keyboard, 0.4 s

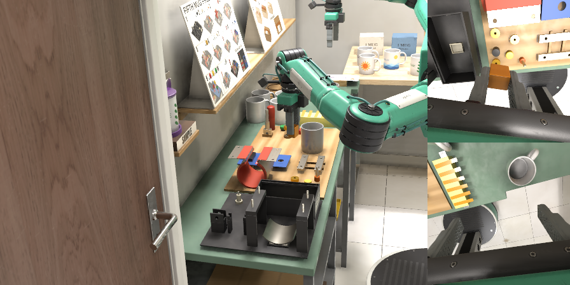R 453 542 2247, 0 100 0, 39 0 92, 110. L 197 632 1547, 1 100 0, 56 -1 83, 27. Base. Camera 849, -3 39 92, 100 7 0

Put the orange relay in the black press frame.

L> a20 f69 s63 q9 x27
